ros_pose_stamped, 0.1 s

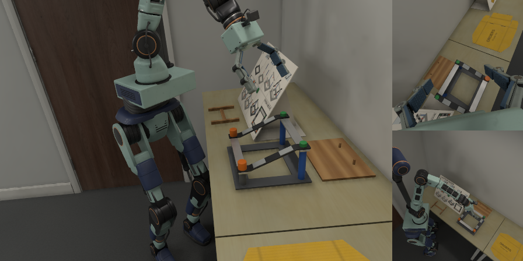R 578 36 282, 59 3 -80, 3 -100 -1, 138. Base. Camera 1054 -613 566, -70 55 -46, 66 75 -11
pose: {position: {x: 0.5776, y: 0.0359, z: 0.2818}, orientation: {x: -0.950, y: -0.013, z: -0.313, w: 0.012}}
gripper: {position: 0.1380}
base: {forward: 0.0000, left: 0.0000, turn_left: 0.000}

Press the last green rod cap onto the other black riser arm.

finished: true
